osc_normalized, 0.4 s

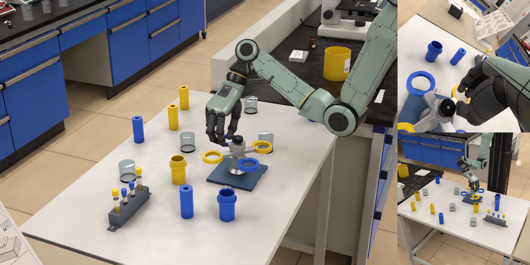R 482 229 971, 0 0 -100, -8 100 0, 20, tips 21 45 145, 31 83 150, 8 84 149, -13 48 79. Base. Camera -584 1250 1755, 67 -58 -46, -66 -75 -3

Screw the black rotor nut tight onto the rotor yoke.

[-0.094, -0.158, -0.001, 0.000, 0.000, 0.000, 0.29, -0.005, -0.073, 0.015, 0.000, 0.000, 0.000, 0.000, 0.000, 0.000, 0.000, 0.000, 0.000, 0.002, 0.000, -0.001]
